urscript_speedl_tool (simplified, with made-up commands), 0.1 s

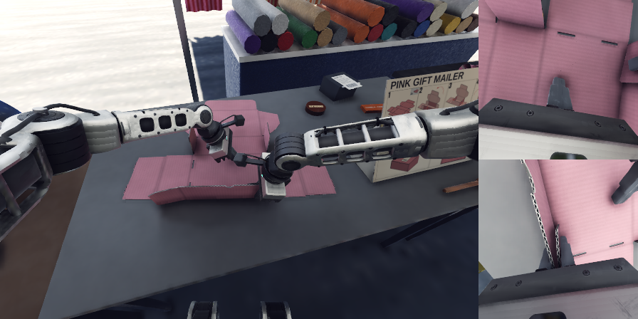R 55 477 280, -21 97 14, -2 -15 99, 10. L -6 494 413, 49 87 2, -2 3 -100, 0. Base. Head 0 50. Camera 512, 0 77 64, 100 0 0

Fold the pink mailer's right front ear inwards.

right: speedl(in_tool([0.000, 0.000, 0.000, 0.00, 0.00, 0.00]), a=5)
right: rq_move(243)
left: speedl(in_tool([0.055, -0.044, -0.128, 0.00, 0.00, 0.00]), a=5)
left: rq_move(255)
set_base([0.000, -0.001, -0.01])
set_head([0.00, 0.00])
